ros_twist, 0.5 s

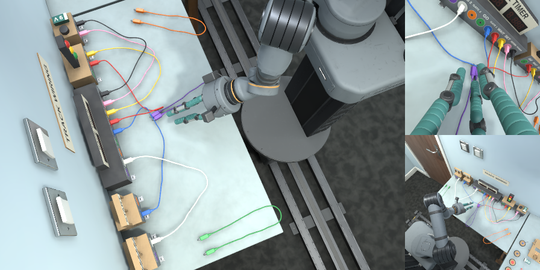R 523 8 82, 75 -21 -63, 61 -17 78, 26. Base. Camera 575 348 1078, -10 -25 -96, -93 37 0

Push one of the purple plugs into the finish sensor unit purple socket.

twist: {linear: {x: -0.064, y: -0.050, z: -0.048}, angular: {x: 0.02, y: 0.09, z: -0.12}}
gripper: {position: 0.026}
cmd_vel: {linear: {x: 0.000, y: 0.000}, angular: {z: 0.000}}
